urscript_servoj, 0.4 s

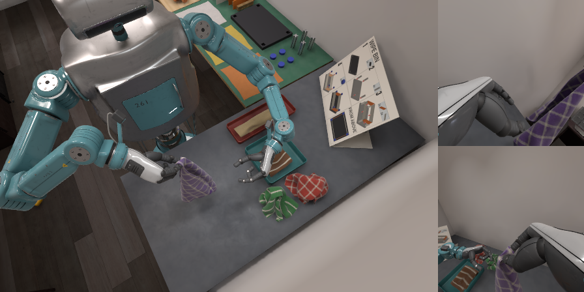R joints 83 45 -55 127 69 -67 90, 442 -37 1194, -7 70 -71, 100 10 0, 0, tips 16 42 123, 17 52 124, 7 45 63. L joints 35 42 -33 86 123 -51 3, 498 132 1000, -31 -92 -24, -95 32 -1, 26, tips 15 -17 124, 15 -73 125, 6 -43 74. Torso joints 335. Base. Camera 719 -42 1781, -40 19 -90, 52 86 -5
servoj([1.4408, 0.7816, -0.9626, 2.2173, 1.2055, -1.1781, 1.5753]) # right
rq_move(255) # right
set_thumb([0.016, 0.042, 0.123]) # right
set_index([0.017, 0.052, 0.124]) # right
set_middle([0.007, 0.045, 0.063]) # right
servoj([0.6068, 0.7269, -0.5776, 1.5052, 2.1413, -0.8858, 0.0535]) # left
rq_move(186) # left
set_thumb([0.015, -0.017, 0.124]) # left
set_index([0.015, -0.073, 0.125]) # left
set_middle([0.006, -0.043, 0.074]) # left
set_torso([0.335])
set_base([0.000, 0.000, 0.0000])

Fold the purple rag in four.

servoj([1.4653, 0.7538, -0.9589, 2.2244, 1.2164, -1.2025, 1.5952]) # right
set_thumb([0.018, 0.063, 0.113]) # right
set_index([0.021, 0.033, 0.115]) # right
servoj([0.5091, 0.6584, -0.5335, 1.4714, 2.1868, -0.8248, -0.0048]) # left
rq_move(208) # left
set_thumb([0.015, -0.024, 0.124]) # left
set_index([0.015, -0.068, 0.125]) # left
set_middle([0.006, -0.044, 0.074]) # left
set_base([0.000, 0.000, -0.0001])
